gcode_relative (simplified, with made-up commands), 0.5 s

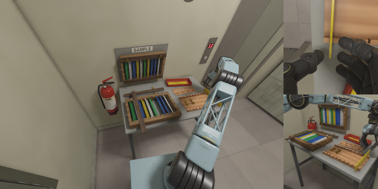R 746 -629 98, 0 0 -100, -10 99 0, 24, tips 0 -25 176, 30 22 178, 0 22 178, -30 22 178. Base. Camera 22 191 796, 71 -10 -70, -15 -99 0

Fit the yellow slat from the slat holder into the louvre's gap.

G91 G1 X-68.9 Y-6.6 Z-14.4 A3.3 B0.3 C0.1 S24.1
